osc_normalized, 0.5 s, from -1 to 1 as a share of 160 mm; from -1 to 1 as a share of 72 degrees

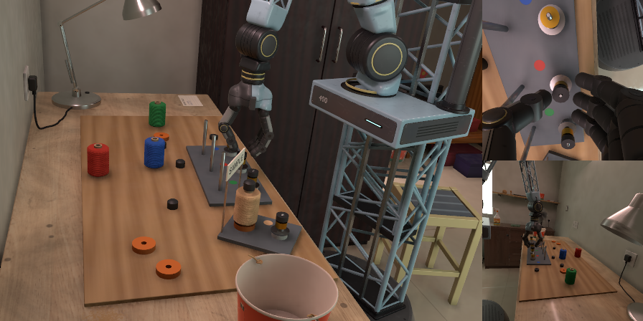R 447 -39 99, 1 0 -100, -89 45 -1, 30, tips 0 -28 176, 30 25 178, 0 25 179, -30 25 178. Camera 1171 1009 623, -52 -75 -41, -85 52 11

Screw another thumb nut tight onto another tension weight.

[0.009, -0.006, -0.108, -0.002, 0.000, 0.167, 0.89, 0.000, 0.030, -0.005, 0.000, -0.035, 0.000, 0.000, -0.040, -0.001, 0.000, -0.026, 0.000]
